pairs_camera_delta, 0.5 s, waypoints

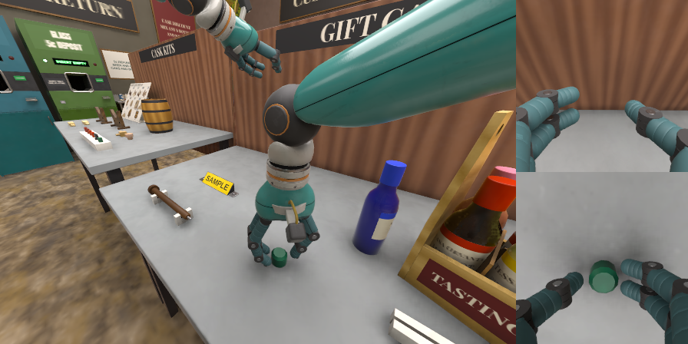R 41 144 311, 0 90 43, -100 3 -7, 35, tips 0 -27 145, 12 26 147, -12 26 147. L 26 -277 462, 61 11 78, 74 29 -61, 44, tips 0 31 145, 12 -30 147, -12 -30 146. Base. Head 36 26. Camera 292, 0 -90 -43

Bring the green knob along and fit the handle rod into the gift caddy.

R: position x=+0 y=+5 z=+3 rotation rx=-0.3 ry=+0.0 rz=+0.0 grip=-10 thumb thumb_x=+0 thumb_y=+8 thumb_z=+0 index index_x=+0 index_y=-8 index_z=+0 middle middle_x=+0 middle_y=-7 middle_z=+0 | L: position x=+0 y=+0 z=+1 rotation rx=-0.3 ry=-0.3 rz=-0.2 thumb thumb_x=+0 thumb_y=+0 thumb_z=+0 index index_x=+0 index_y=+0 index_z=+0 middle middle_x=+0 middle_y=+0 middle_z=+0
